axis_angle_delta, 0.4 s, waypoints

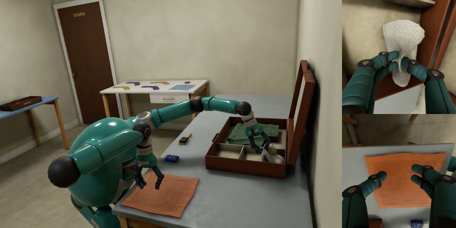R 385 -189 930, 0 -1 -100, -100 -9 0, 46, tips 0 -32 145, 12 31 146, -12 31 147. L 744 309 892, 40 3 -92, 91 6 40, 2, tips 0 12 144, 12 -8 145, -12 -7 145. Base. Camera 916 -888 1506, -47 82 -31, 88 46 -10

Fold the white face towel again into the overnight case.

right position: 0.0 0.0 0.0; gripper: 4.7; thumb: 0.0 -0.1 0.0; index: 0.0 0.0 0.0; middle: 0.0 0.0 0.0
left position: -2.0 -0.2 -2.2; rotation: -0.18 0.98 -0.03 3.7; gripper: 0.0; thumb: 0.0 -2.9 -1.8; index: 0.0 2.3 -1.3; middle: 0.0 2.3 -1.3
